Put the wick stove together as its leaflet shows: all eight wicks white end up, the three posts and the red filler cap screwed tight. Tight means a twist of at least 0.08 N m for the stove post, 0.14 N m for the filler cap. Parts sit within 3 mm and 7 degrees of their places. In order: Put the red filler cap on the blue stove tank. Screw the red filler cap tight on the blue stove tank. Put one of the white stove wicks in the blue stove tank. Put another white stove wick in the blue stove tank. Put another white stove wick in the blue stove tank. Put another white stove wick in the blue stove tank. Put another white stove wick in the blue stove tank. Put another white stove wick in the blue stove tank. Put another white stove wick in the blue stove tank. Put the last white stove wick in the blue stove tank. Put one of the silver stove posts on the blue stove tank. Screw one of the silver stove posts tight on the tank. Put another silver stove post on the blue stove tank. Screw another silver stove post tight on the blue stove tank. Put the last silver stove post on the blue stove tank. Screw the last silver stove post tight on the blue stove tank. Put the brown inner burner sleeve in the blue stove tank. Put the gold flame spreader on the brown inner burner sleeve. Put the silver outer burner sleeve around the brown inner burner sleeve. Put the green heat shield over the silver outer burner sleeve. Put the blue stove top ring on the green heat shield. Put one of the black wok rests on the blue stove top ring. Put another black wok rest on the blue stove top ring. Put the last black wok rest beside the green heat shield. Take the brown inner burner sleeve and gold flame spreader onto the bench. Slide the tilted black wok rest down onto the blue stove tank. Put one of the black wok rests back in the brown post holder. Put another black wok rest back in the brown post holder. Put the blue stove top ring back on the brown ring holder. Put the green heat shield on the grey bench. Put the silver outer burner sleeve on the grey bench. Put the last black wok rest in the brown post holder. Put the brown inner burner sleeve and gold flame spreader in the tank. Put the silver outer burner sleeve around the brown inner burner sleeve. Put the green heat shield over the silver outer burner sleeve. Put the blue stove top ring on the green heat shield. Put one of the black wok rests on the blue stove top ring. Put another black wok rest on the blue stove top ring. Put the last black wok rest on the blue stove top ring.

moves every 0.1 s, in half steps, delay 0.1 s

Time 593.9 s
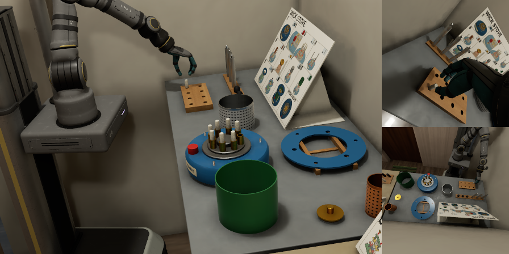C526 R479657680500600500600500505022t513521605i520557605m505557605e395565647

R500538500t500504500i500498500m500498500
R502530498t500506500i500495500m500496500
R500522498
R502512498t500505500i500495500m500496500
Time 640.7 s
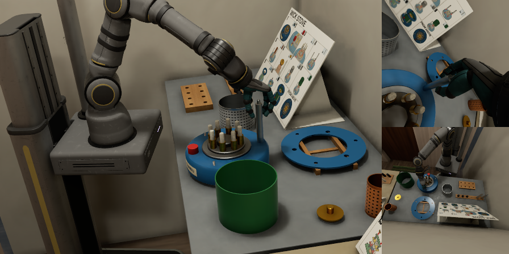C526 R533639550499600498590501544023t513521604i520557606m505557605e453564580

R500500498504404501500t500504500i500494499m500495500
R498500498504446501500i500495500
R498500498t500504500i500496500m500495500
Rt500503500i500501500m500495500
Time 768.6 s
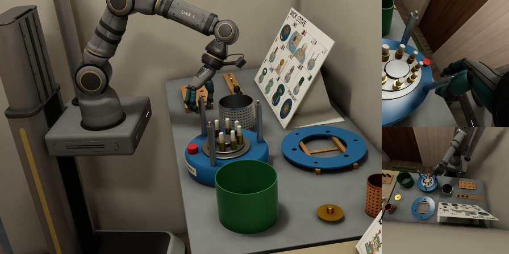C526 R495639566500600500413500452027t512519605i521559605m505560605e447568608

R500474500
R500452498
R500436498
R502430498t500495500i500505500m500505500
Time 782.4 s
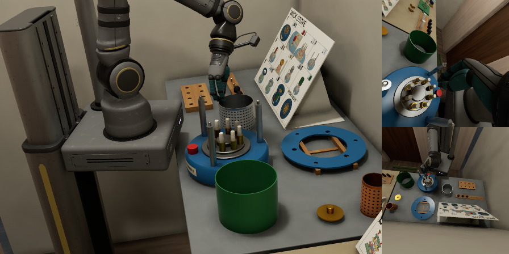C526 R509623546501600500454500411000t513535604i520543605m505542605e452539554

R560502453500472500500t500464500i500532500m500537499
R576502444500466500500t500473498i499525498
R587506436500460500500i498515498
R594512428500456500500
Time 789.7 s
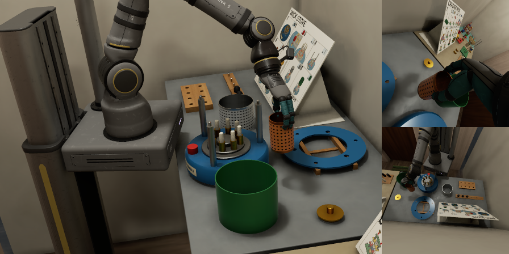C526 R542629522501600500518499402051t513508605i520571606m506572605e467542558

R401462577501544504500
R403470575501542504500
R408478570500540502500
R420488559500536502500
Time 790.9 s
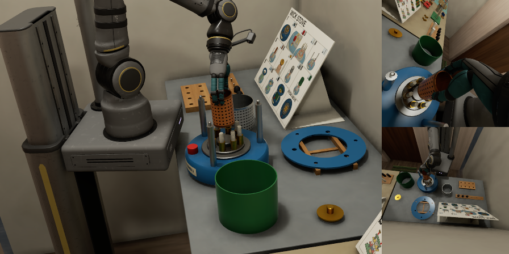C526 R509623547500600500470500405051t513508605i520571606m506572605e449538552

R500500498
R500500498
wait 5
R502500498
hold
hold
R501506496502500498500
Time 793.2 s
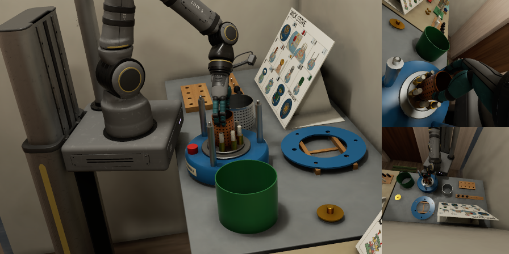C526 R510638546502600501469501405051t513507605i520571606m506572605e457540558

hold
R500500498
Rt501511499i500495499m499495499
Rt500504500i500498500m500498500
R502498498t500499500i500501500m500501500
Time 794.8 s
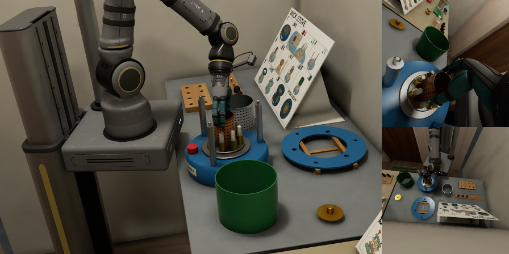C526 R510638546502600500469501405068t512499604i520579605m505579605e457540558

R508454490500496500500t500508500i500492500m500492500
R518458478500494500500t500512500i500489500m500488500
R533474461500488500500t500512500i500489500m500488500
R546490446500484500500t500511500i500489500m500488500
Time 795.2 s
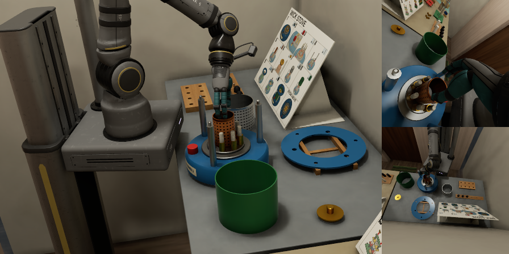C526 R511631544502600501472501404050t513507605i520571606m505570605e453539555

R562508431500478500500t500510500i500495500m500495500
R571518418500474500500t500503500i500495500m500495500
R580530409498472500500t500503500i500496500m500497500
R583538404498470500500t500500499i500498500m500499500
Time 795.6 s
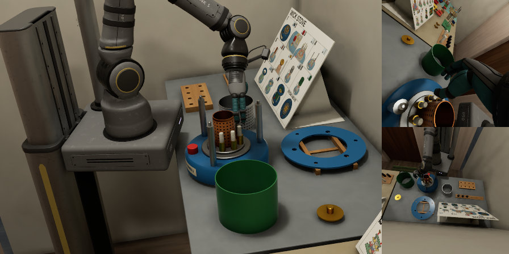C526 R522632532501600501485501401033t513516605i520563606m505562605e457540556

R584544401498468500500t500506499i499496499m500497499
R584546401500468498500t500501500i500499500m500499500
R584546401500468498500t500505499i500497499m500497499
R584546401500468498500t500500501i500501500m500501500
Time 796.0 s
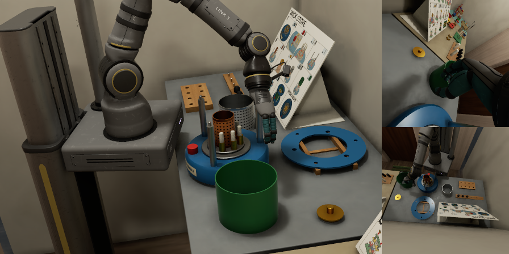C526 R537639515500600501503501400027t513519604i520559605m505559605e471544558

R586546401500468498500m500501500
R585548403500468498500
R581546406500470498500t500499500
R576544413500472498500
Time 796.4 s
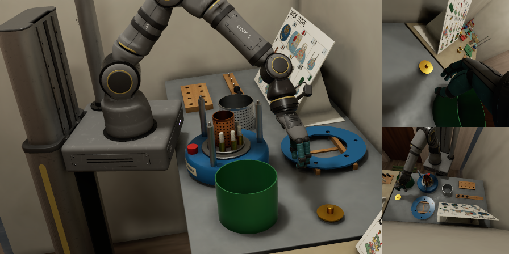C526 R551648498500600501522501402027t513519605i520560605m505560605e486553553

R566540423500476498500
R555536438500480498500
R538532458500486498500
R524528477500492498500
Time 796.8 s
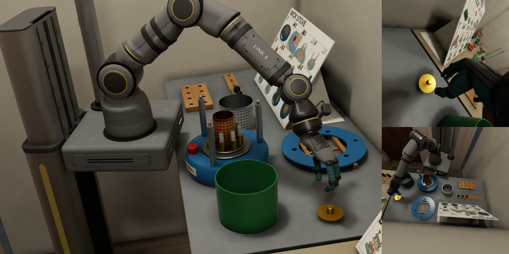C526 R563654485499600501535501406028t512519605i520560605m505560605e495563543

R512520489
R505512495500498498500
hold
hold
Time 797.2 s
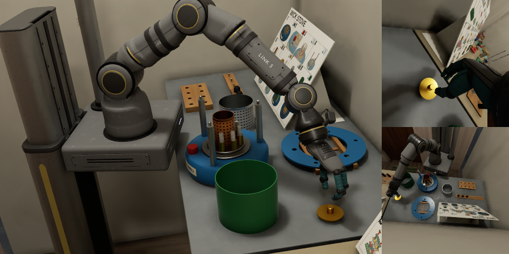C526 R565658483500600500538500407028t512519605i520560605m505560605e497567540

hold
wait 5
R500510500
R500522500
R500536500
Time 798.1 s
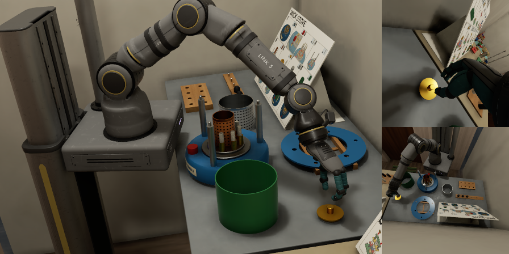C526 R565658483500600500538500407028t512519605i520560605m505560605e498567540

R500542500
R500542498
R500538498t500503500i500498500m500498500
R500530498t500505500i500496500m500495500
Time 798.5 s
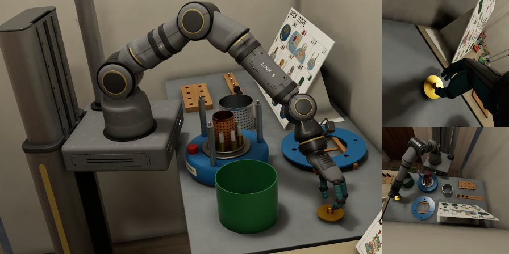C526 R565665483500600500538500407028t512519605i520560605m505560605e500571541

R500524500t500505500
R500514500t500505500i500496500m500495500
Rt500504500i500496500m500495500
Rt500504500i500496500m500495500
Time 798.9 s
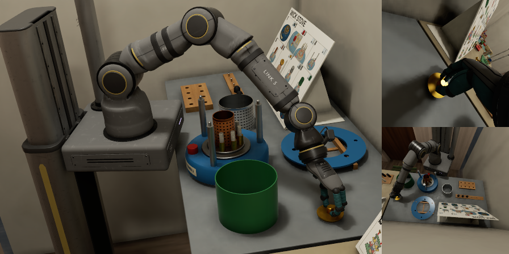C526 R565670483500600500538500407019t513524605i520556605m505555605e502574541

Rt500504500i500496500m500495500
Rt500505500i500496500m500495500
Rt500499500i500496500m500501500
Ri500496500m500501499
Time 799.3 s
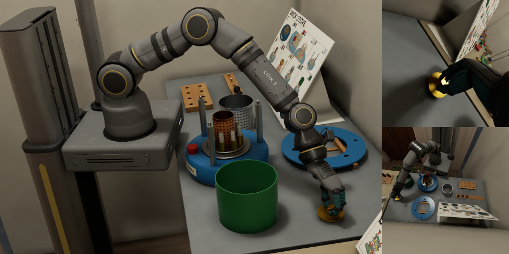C526 R565670483500600500538500407011t513527605i520551605m505551606e502574541

Rt500499499m500501499
Rt501508498i500499499m500495499
Rt501512497i500499499m500494499
Rt501510498m500495499
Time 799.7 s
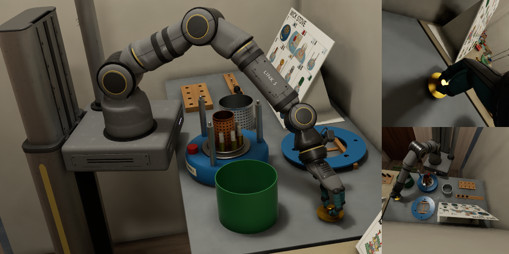C526 R565670483500600500538500407011t513526605i520549605m506551605e502574541

R500496500t500510498i499497499m499495498
R500484502t500510497i499496498m499494497
R499468506500498500500t500511497
R500454518500494500500
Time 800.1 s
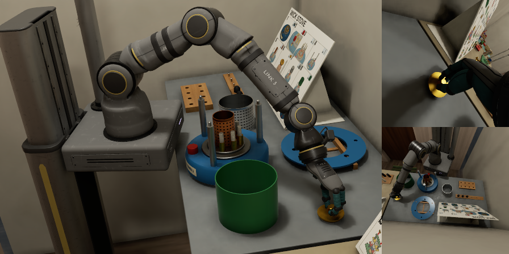C526 R565669483500600500538500407009t513528605i520550605m505550606e502574541

R500444533500490500500i499496499
R502434549500486500500
R502424559500482500500t500511496i499495499m500493497
R501418567500480500500t500512496m500492497
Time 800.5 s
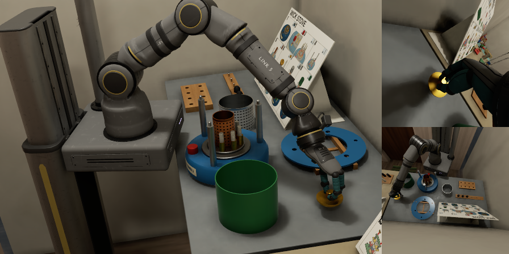C526 R565660488500600500543500410008t513529605i520550605m505550605e498566543

R502418569500480502500t500514495i499494498
R501424565500482502500
R501432557500484502500
R499446545500486500500
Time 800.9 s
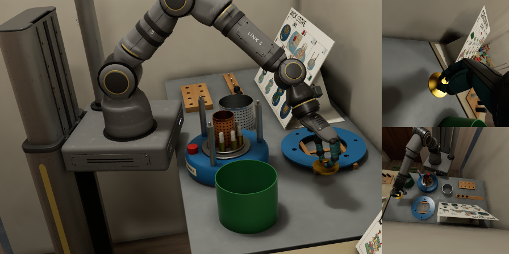C526 R565646500500600500553500415008t513529604i520549605m505550606e489556548

R501456536500488500500
R500474522
hold
Rm500491496
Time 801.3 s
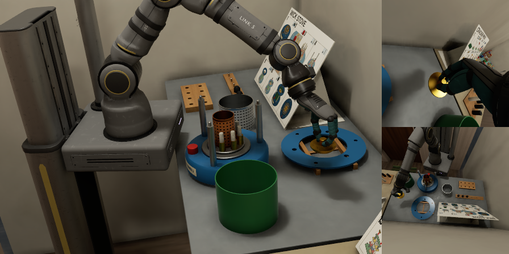C526 R565638507500600499559499420008t513529604i520549605m505550606e484551550

hold
hold
B497499500
B488497500
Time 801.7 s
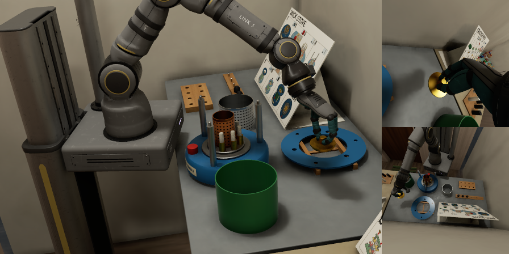C526 R565638507500600500559500420008t513529604i520549605m506550606e484551550

B474494500
B460491500
B449489499
B441487499
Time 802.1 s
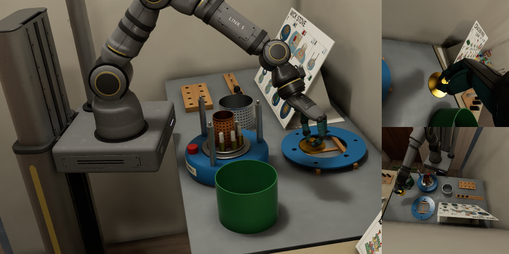C526 R557638506500600500559500420008t513529604i520549605m506550606e474551549

B436486499
B435486500
B437486500
B443487500
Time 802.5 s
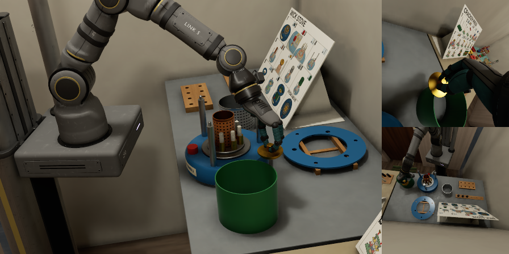C526 R531638504500600500559500419008t513529604i520549605m506550606e449551547

B452489499
B463492499
B477495500
Rt501513496m499490495
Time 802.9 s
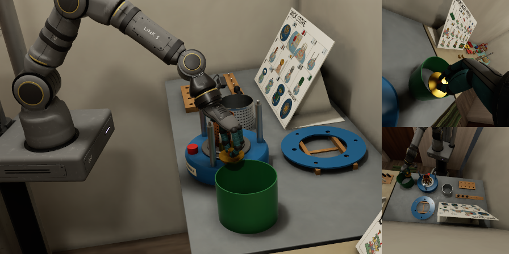C526 R510637502500600500559500419008t513529604i520549605m506550606e429551545

hold
hold
hold
hold
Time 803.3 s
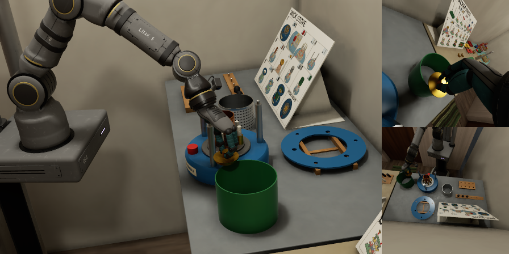C526 R508638502500600500559500419008t513529605i520549605m505550605e426551545

R500498498
hold
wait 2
R500486508500498500500
R501472516500494500500
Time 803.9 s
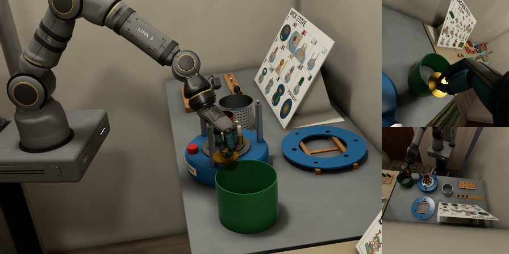C526 R508638502500600500559500419008t513529605i520549605m505550605e426551545

R502452530500490500500
R502440538500488500500
R501430547500488500500
R500430551500486500500
